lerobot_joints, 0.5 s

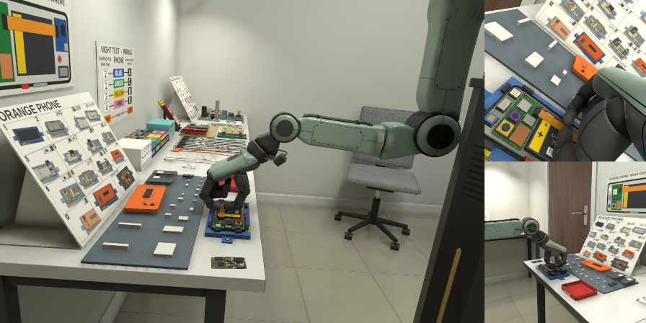R joints -55 -9 102 4 -53 -7, 316 388 18, 4 5 -100, 49 87 6, 0, tips 23 44 128, 25 68 131, 8 53 80, -13 51 71. Torso joints 700. Base. Camera -387 771 376, 82 -50 -27, -50 -86 8
{"j1.pos": -54.9, "j2.pos": -8.6, "j3.pos": 102.1, "j4.pos": 3.9, "j5.pos": -53.2, "j6.pos": -6.9, "grip.pos": 0, "thumb_x.pos": 22.6, "thumb_y.pos": 43.9, "thumb_z.pos": 128.4, "index_x.pos": 24.8, "index_y.pos": 68.3, "index_z.pos": 130.9, "middle_x.pos": 8.3, "middle_y.pos": 53.4, "middle_z.pos": 80.5, "ring_x.pos": -13.4, "ring_y.pos": 50.6, "ring_z.pos": 70.8, "t1.pos": 700.2, "forward.pos": 0.0, "left.pos": 0.0, "turn_left.pos": 0.0}

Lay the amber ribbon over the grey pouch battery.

{"j1.pos": -54.9, "j2.pos": -8.6, "j3.pos": 101.5, "j4.pos": 3.9, "j5.pos": -52.7, "j6.pos": -6.9, "grip.pos": 4, "thumb_x.pos": 22.5, "thumb_y.pos": 40.0, "thumb_z.pos": 128.7, "index_x.pos": 24.7, "index_y.pos": 72.0, "index_z.pos": 131.2, "middle_x.pos": 8.3, "middle_y.pos": 53.4, "middle_z.pos": 80.4, "ring_x.pos": -13.3, "ring_y.pos": 50.6, "ring_z.pos": 70.7, "t1.pos": 700.0, "forward.pos": 0.0, "left.pos": 0.0, "turn_left.pos": 0.0}
